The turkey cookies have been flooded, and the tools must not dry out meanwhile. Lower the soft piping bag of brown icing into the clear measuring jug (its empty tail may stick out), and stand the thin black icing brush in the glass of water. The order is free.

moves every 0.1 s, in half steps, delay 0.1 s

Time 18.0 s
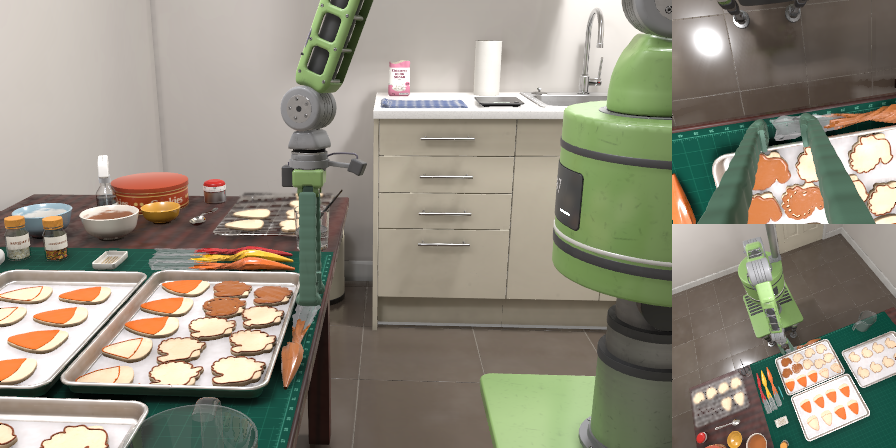C517 R487625548499600491492491401050e530456548

R500518500
R500512500
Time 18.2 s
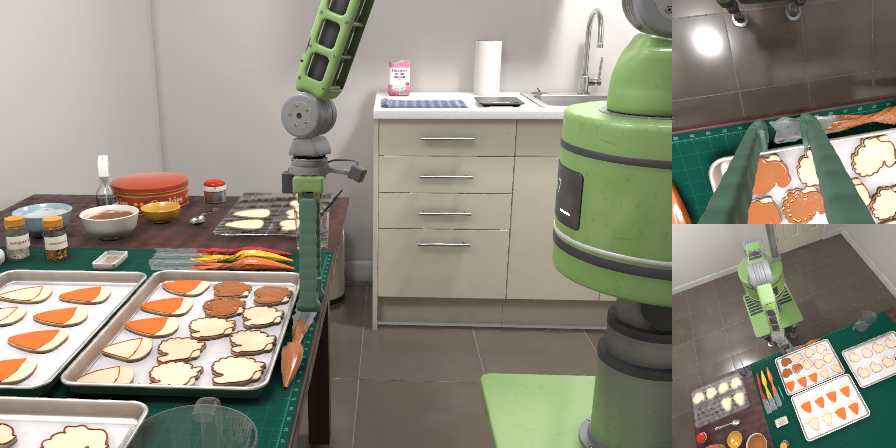C517 R487626548499600491492491401050e530457548

hold
hold
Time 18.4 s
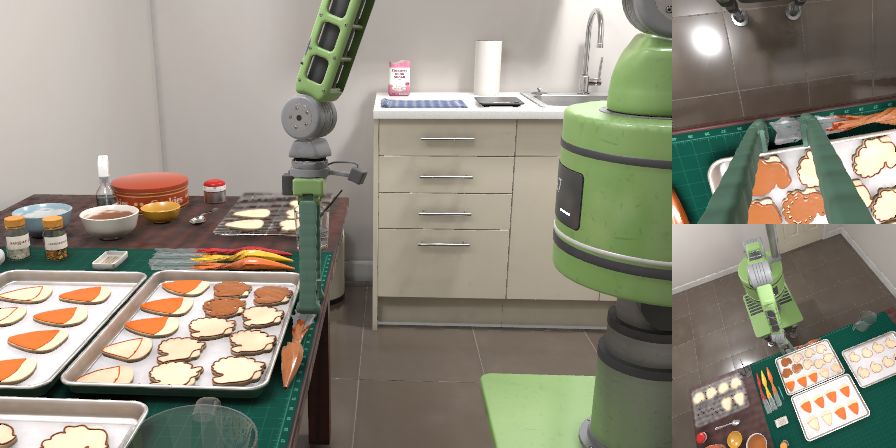C517 R487627548499600491492491401050e529458548

R500504500502500500460
R500504500502500500460
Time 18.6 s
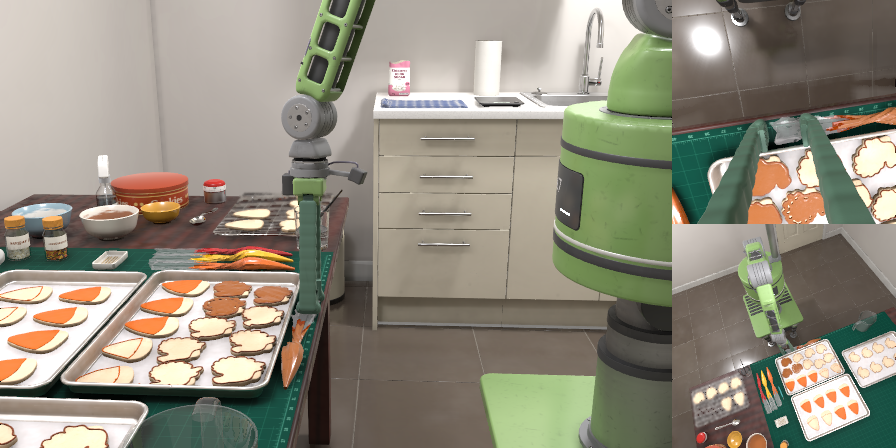C517 R487627548499600491492491401050e529458548

R502504500500500500460
hold
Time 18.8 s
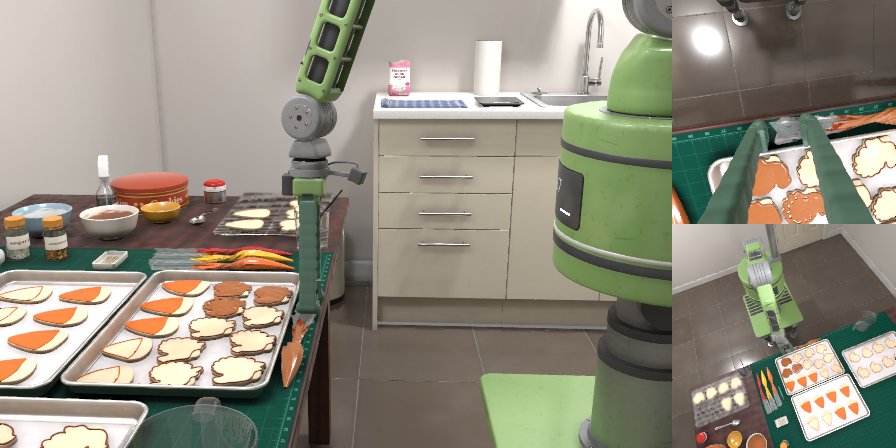C517 R487627548499600491492491401050e529458548

hold
R500504502502500498460
